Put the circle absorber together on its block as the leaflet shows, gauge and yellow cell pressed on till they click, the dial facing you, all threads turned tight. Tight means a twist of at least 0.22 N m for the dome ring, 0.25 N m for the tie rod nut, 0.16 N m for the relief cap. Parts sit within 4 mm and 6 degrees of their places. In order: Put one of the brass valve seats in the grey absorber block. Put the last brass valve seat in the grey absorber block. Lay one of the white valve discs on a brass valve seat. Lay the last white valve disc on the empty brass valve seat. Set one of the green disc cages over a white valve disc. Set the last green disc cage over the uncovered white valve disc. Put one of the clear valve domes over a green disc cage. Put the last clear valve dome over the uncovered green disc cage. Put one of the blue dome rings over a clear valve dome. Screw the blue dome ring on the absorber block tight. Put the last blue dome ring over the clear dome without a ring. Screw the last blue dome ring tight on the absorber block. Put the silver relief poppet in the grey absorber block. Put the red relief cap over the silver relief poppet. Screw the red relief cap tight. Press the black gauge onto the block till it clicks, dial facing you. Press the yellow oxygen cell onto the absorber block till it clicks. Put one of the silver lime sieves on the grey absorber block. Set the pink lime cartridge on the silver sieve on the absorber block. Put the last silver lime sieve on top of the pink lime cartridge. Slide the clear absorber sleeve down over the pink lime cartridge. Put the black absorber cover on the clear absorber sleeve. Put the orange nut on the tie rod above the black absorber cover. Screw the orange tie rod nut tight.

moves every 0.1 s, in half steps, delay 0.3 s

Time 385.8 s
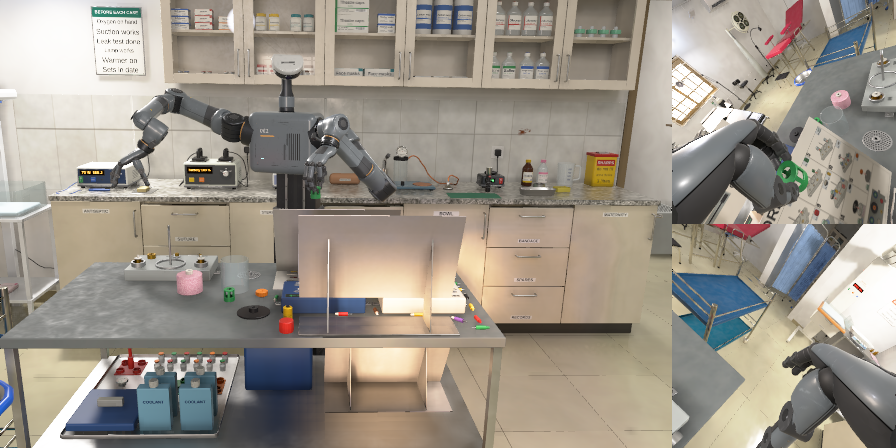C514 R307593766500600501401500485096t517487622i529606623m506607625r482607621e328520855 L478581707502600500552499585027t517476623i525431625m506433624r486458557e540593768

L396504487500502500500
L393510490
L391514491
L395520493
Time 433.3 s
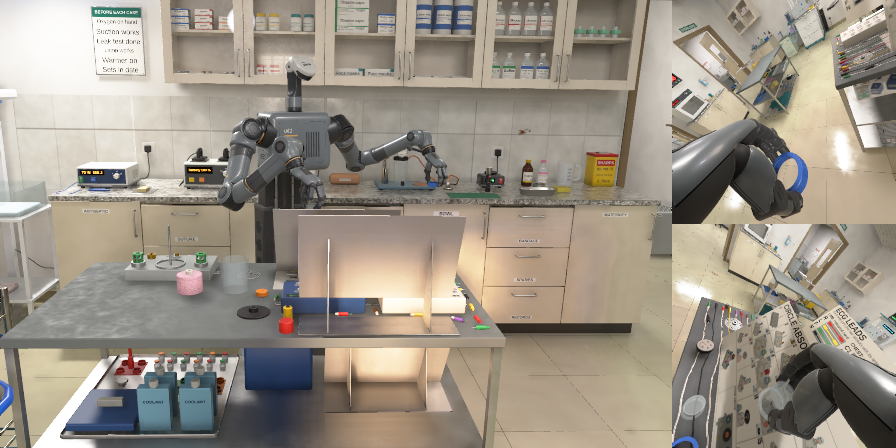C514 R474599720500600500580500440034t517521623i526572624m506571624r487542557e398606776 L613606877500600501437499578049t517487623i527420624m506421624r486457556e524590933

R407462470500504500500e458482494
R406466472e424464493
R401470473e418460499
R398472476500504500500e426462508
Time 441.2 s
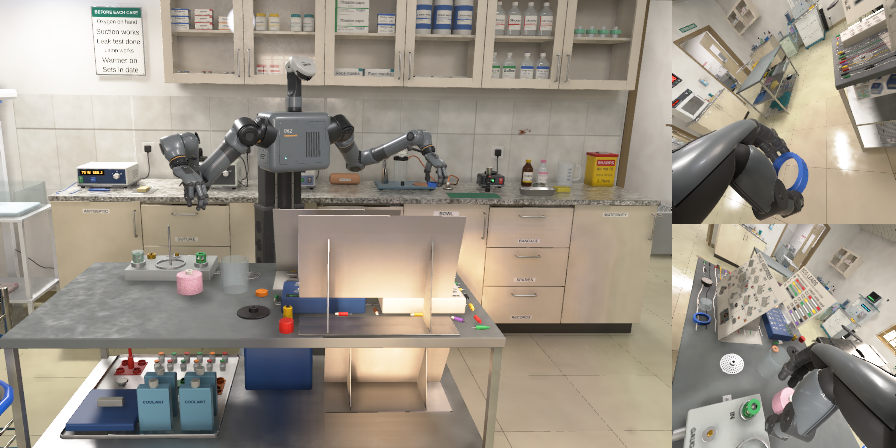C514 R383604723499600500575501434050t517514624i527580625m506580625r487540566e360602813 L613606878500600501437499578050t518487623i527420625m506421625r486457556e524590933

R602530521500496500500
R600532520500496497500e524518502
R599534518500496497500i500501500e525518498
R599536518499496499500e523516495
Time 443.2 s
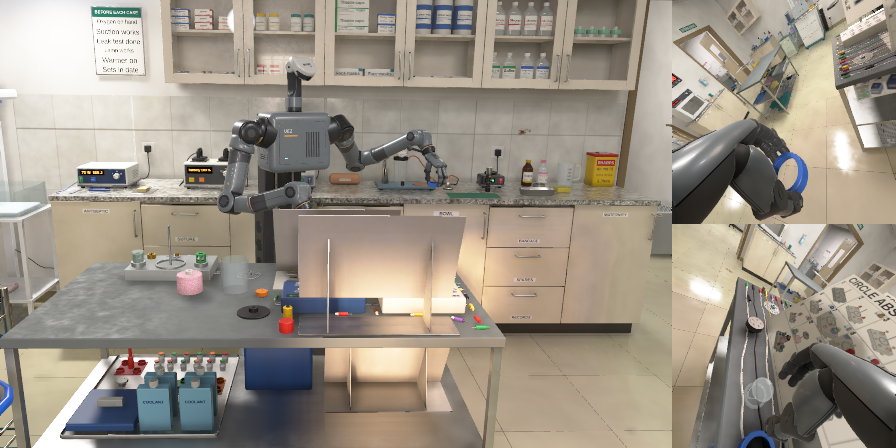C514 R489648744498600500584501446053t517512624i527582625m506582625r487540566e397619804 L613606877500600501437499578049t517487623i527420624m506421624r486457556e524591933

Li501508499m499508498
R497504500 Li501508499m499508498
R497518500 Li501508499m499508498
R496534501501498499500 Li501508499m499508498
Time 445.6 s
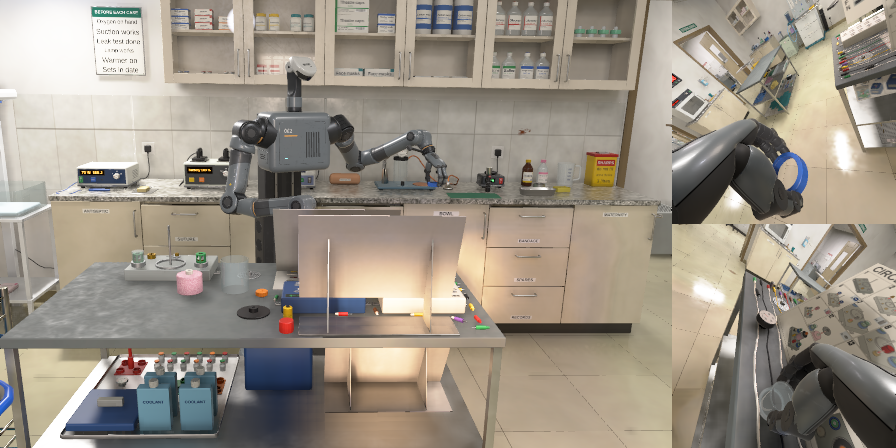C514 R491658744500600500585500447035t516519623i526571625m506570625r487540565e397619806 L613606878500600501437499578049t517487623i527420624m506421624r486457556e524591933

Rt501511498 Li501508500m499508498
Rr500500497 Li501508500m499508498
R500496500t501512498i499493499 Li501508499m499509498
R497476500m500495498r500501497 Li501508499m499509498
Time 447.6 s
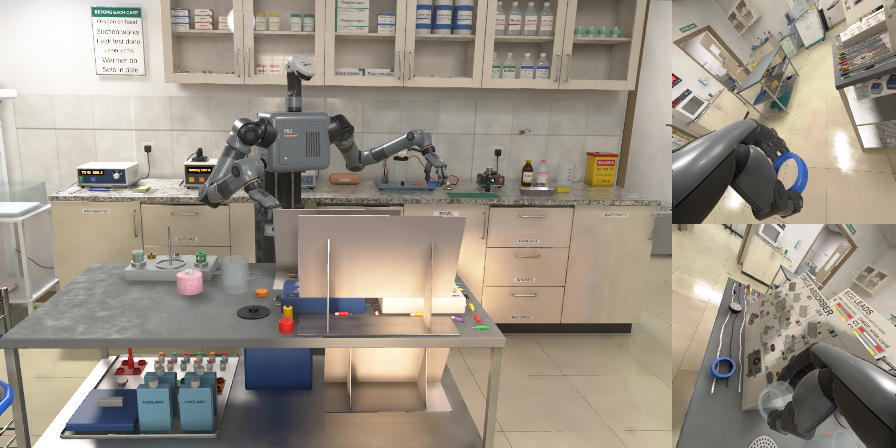C514 R436623729500600501585501447034t517520623i526571625m506570624r486543556e372610808 L613606878500600501437499578049t517487623i527420624m506421624r486457556e524591933

R399514470 Li501508500m499508498
R399518470 Li501508499m499509498
R400520472e486490500 Li501508499m499509498
R400524472e489490494 Li501508499m499509498
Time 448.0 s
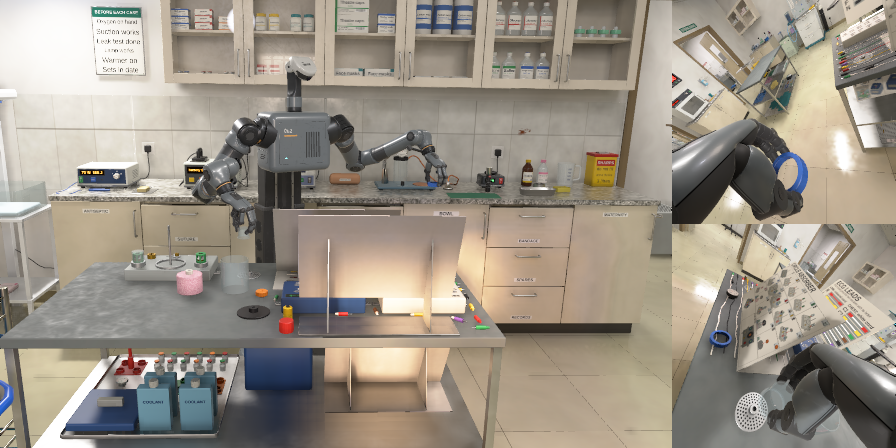C514 R413626722501600502585501447034t517520623i526571625m506570624r486543556e366606811 L613606877500600501437499578050t517487623i527420625m506421624r486457556e524591933

R403526472501500501500e487486490 Li501508499m499508498
R415526476 Li501508499m499508498
R437524481 Li501508499m499508498
R465514490 Li501508499m499509498
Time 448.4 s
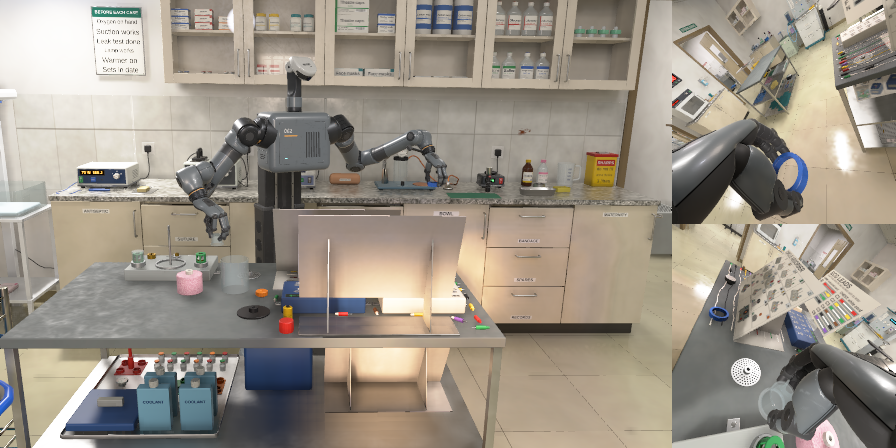C514 R391631716501600503585501447034t517520623i526571625m506570624r486543556e363604810 L613606878500600501437499578049t517487623i527420624m506421624r486457556e524590933

Li501508499m499508498
Lt500483498i501508499m499508498
Li501508499m499508498
R500502500 Li501508499m499509498
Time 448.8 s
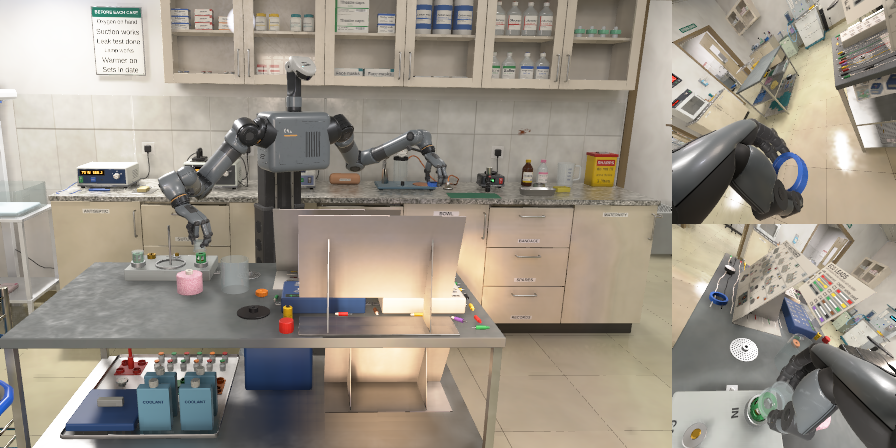C514 R382634713500600503585501447034t517520623i526571625m506570624r486543556e361602808 L613606877500600501437499578049t517487623i527420624m506421624r486457556e524590933

R501510501 Lt502483498i501507499m499509498
R503516503500500497500 Li501507499m499509498
R503518503 Li501507500m499509498
R501518501 Li501508500m499509498
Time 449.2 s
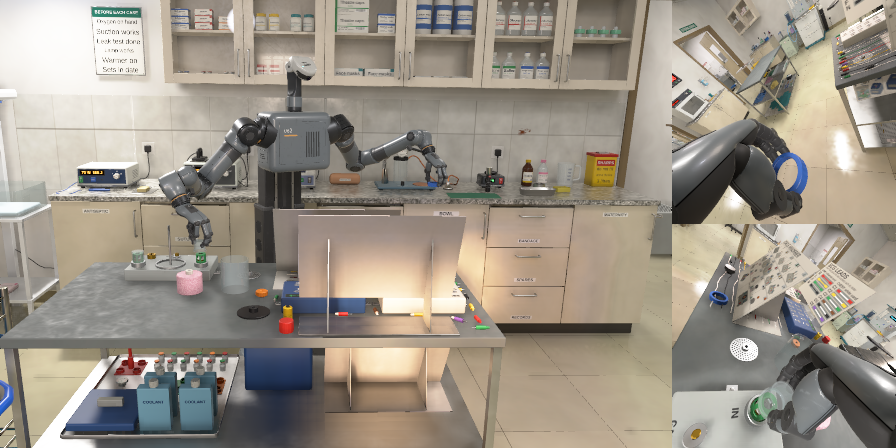C514 R382635713500600503585502447034t517520623i526571625m506570624r486543556e362603809 L613606878500600501437499578049t516487623i527421624m506421624r486457556e524590933

R500518500 Li501508500m499509498
R500516500 Li501508499m499509498
R500516500 Li501508499m499509498
R500518500 Li501508499m499509498
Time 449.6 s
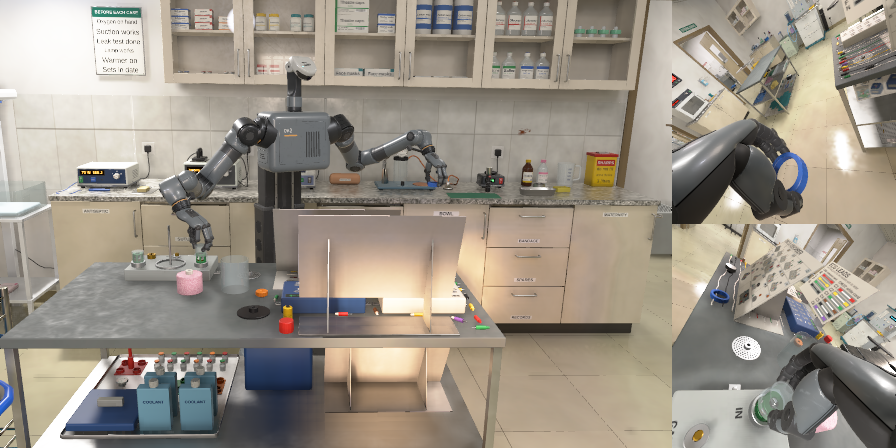C514 R383639714501600503585501447034t517520623i526571625m506570624r486543556e363603809 L613606878500600501437499578050t516487623i527420625m506421624r486457556e524590933

R500518500 Li501507499m499508498
R500516500 Li501507499m499508498
R500510500 Li501508499m499509498
Li501508499m499509498
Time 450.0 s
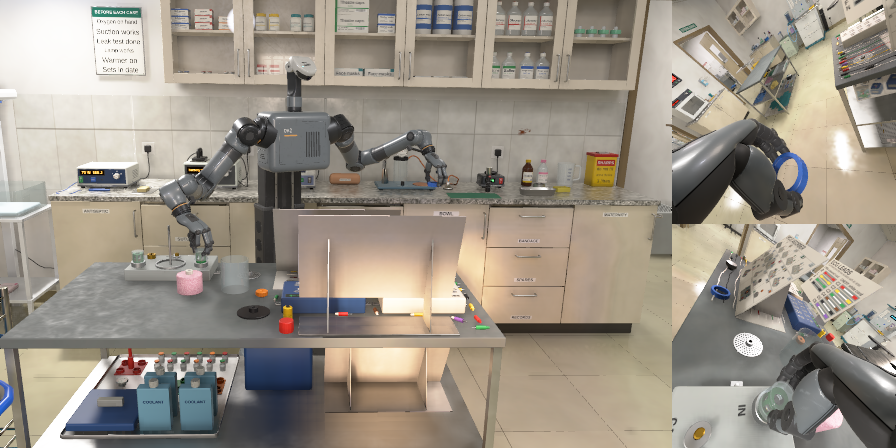C514 R383643714501600503585501447034t517520623i526571625m506570624r486543556e363604810 L613606878500600501437499578050t516487623i527421625m506421624r486457556e524590933

Li501508499m499509498
Li501508499m499508498
Rt501511498i500494499m500496499 Li501507499m499508498
Rt500504500i500498500m500499500 Li501507499m499509498
Rt500499500i500501500m500501500 Li501508499m499509498
Rt500499500i500501500m500501500 Li501508500m499509499
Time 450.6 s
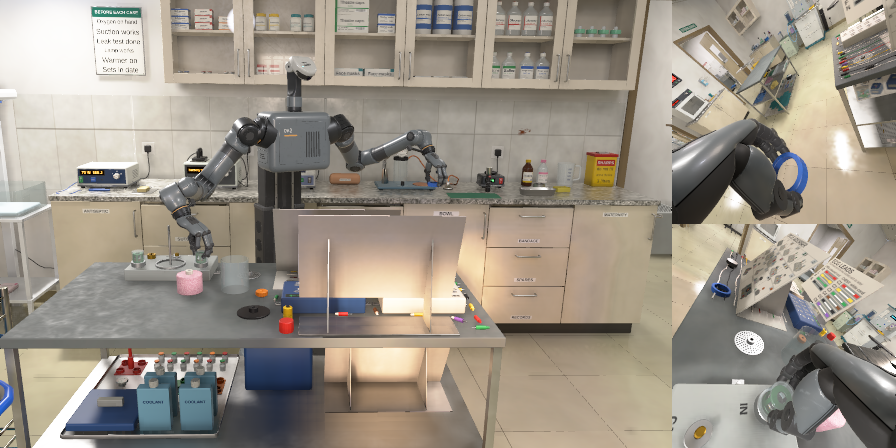C514 R383644714501600503585501447034t516520623i526571625m506570624r486543556e364604810 L613606878500600501437499578050t516487623i527421624m506421624r486457556e524590933

Rt500498500i500502500m500502500 Lt502483498i501508500m499508499
Rt500498500i500502500m500503500 Li501508499m499509498
Rt500495500i501507500m500507500r500499502 Li501508499m499509498
Rm500507500r500499505 Li501508499m499509498
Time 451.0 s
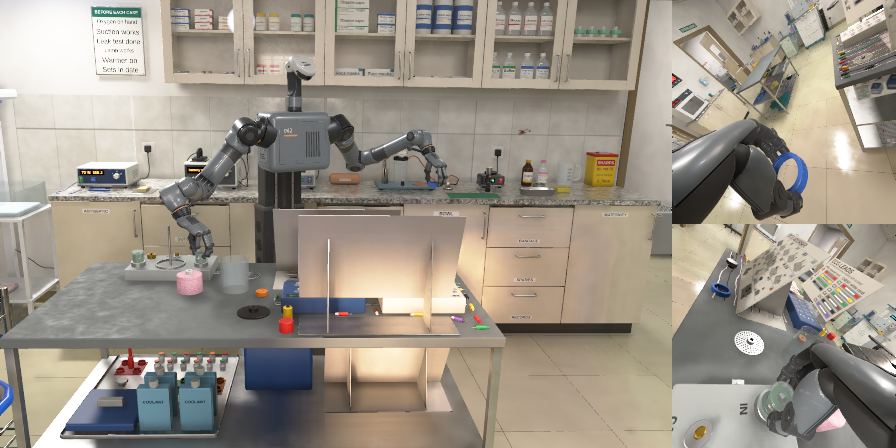C514 R383644714501600503585501447038t516518624i526573625m506571624r486543556e364604810 L613606878500600501437499578050t516487623i527420625m506421625r486457556e524590933

Rt501498500r500497506 Li501508499m499508498
Rr500498506 Li501508499m499508498
R500496500r500499505 Li501508499m499508498
R500480500r500500504 Li501508500m499508498
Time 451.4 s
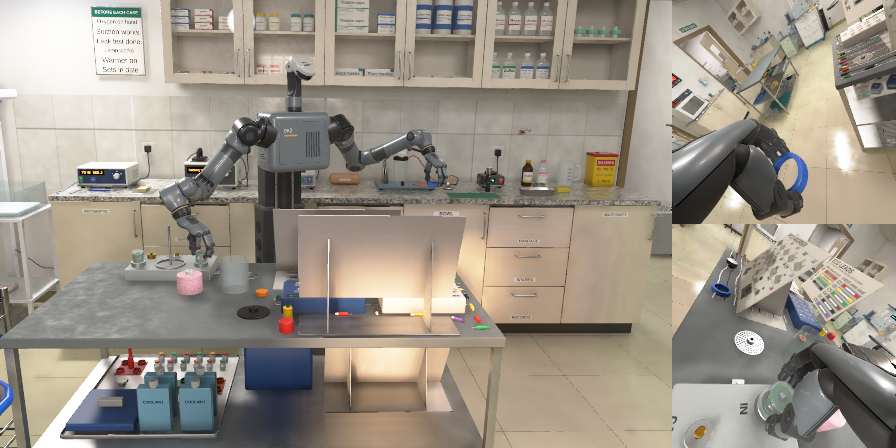C514 R383644714501600503585501447049t516513624i526579625m506579624r487541561e364604810 L613606878500600501437499578049t517487623i527421624m506421624r486457556e524590933

R501464501m500501500 Li501508500m499508498
R508460503500494500500 Li501508499m499508498
R521464507500486500500t500498500i500502500m500502500 Li501508499m499509498
R548472518500478500500 Li501508499m499509498
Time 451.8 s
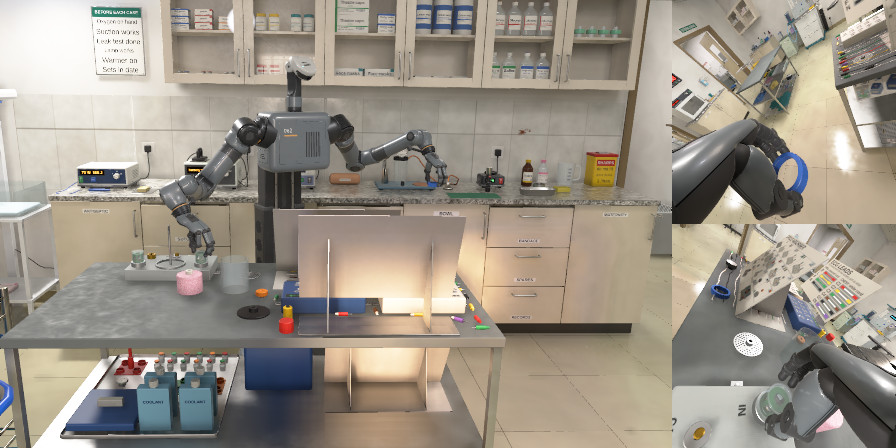C514 R383640714501600503585501447050t517514624i527579625m506580624r487540566e363604810 L613606877500600501437499578050t517487623i527420625m506421624r486457556e524590933

R573482526500472500500t500498500i500502500m500502500 Li501508499m499508498
R589494531499470499500 Li501508499m499508498
R593504532499470499500t500498500i500502500m500502500 Li501508499m499508498
R593510532500472500500 Li501508499m499508498
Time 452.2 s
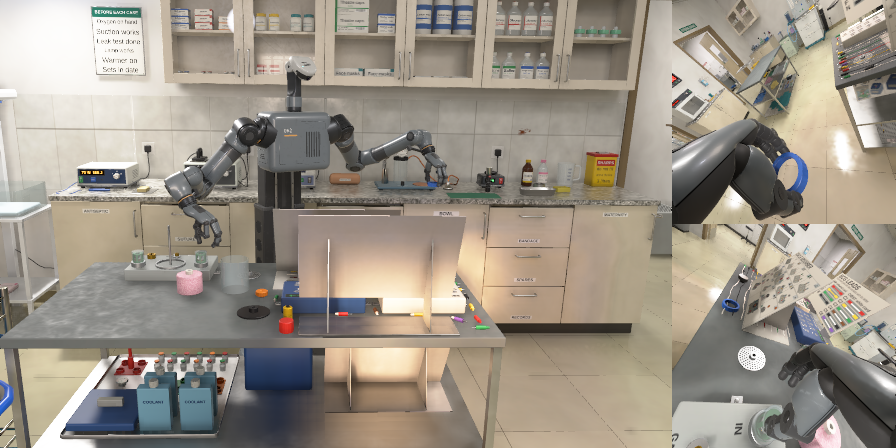C514 R393634717500600503592501461053t517512624i527581625m506581624r487540566e362603809 L613606877500600501437499578049t517487623i527421625m506421624r486457556e524590933

R591514534499472499500t500497500i500503500m500502500 Li501508499m499508498
R590516532499472499500t500498500e523516492 Li501508499m499508498
R590520532499474499500t500498500i500502500m500502500 Li501507499m499508498
R593522532499474499500 Li501507499m499508498
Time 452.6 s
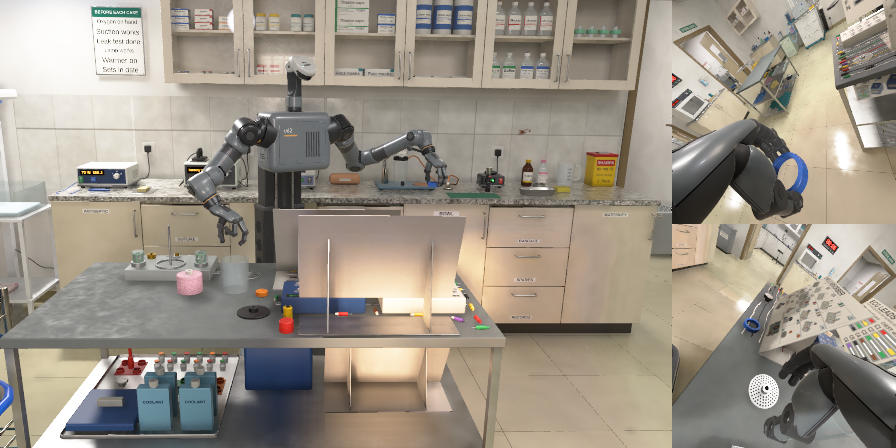C514 R413636725500600502598500482057t517510624i527583625m506583624r487540566e365605808 L613606878500600501437499578049t517487623i527421625m506421624r486457556e524590933

R590522532500472500500t500498500i500502500m500502500 Li501508499m499508498
R590524532500472500500 Li501508500m499509498
R590526532499474499500t500497500i500502500m500503500 Li501508500m499508498
R590528532499472499500t500498500m500502500 Li501508499m499508498
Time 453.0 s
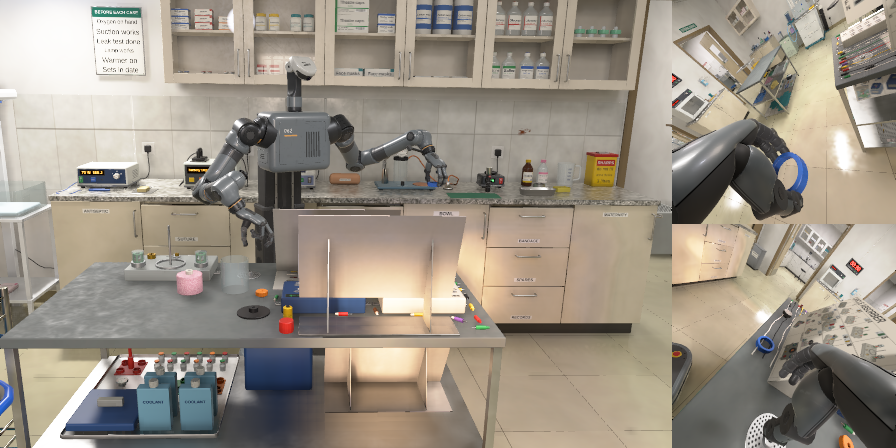C514 R434640732500600501600500503061t517508624i527585625m506585624r487540566e370608804 L613606878500600501437499578050t517487623i527420624m506421624r486457556e524590933

R590528532499472499500t500497500i500503500m500503500 Li501508499m499508498
R589530531499472499500i500502500e547514474 Li501508499m499508498
R584532529500470500500t500498500i500502500m500502500e551514472 Li501508499m499508498
R573530526500472500500 Li501508499m499508498
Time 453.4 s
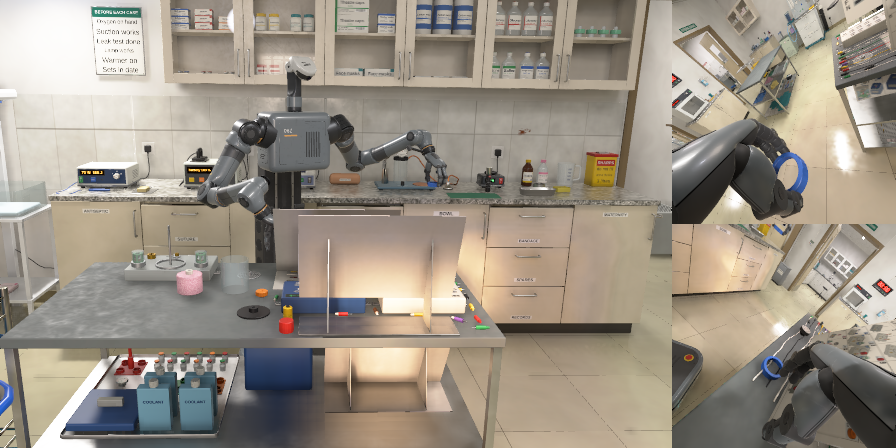C514 R454647739500600501597500525066t517506624i527588625m506588624r487540566e377610798 L613606878500600501437499578049t517487623i527421625m506421624r486457556e524590933

R555524522499476499500t500499500i500501500 Li501508499m499508498
R528514512499484499500 Li501507499m499508498
R508504503 Li501507499m499508498
Li501508499m499508498
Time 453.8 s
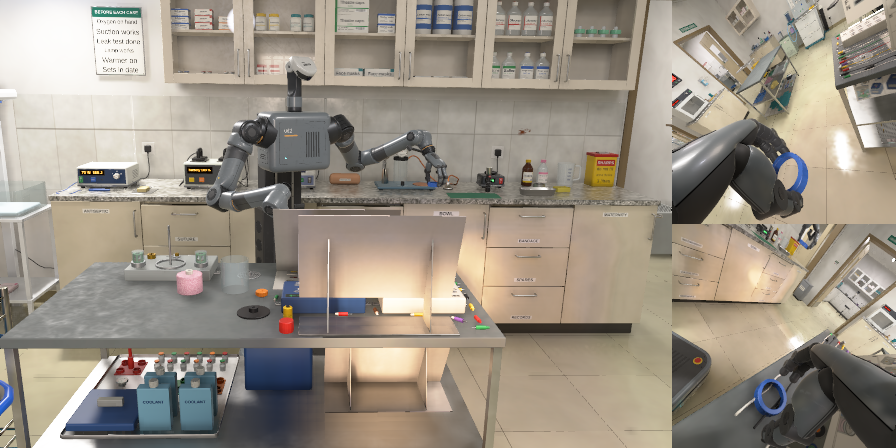C514 R470653745499600500590501544069t517504624i527589625m506590624r487540566e387612792 L613606877500600501437499578049t517487623i527421624m506421624r486457556e524590933

Li501508500m499508498
R499502501 Li501508500m499508498
R499516501 Li501508499m499508498
R497532500 Li501508499m499509498
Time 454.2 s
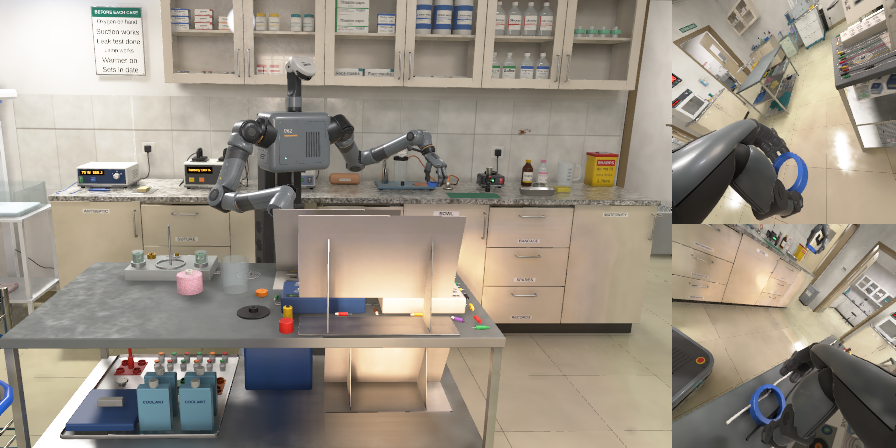C514 R471654745499600500588501547070t517504624i527590625m506590624r487540566e388612791 L613606878500600501437499578050t517487623i527420624m506421624r486457556e524590933

R497536500 Li501508499m499508498
R499532501 Li501508499m499508498
R500520500 Lt501483498i501508499m499508498
Li501507499m499508498
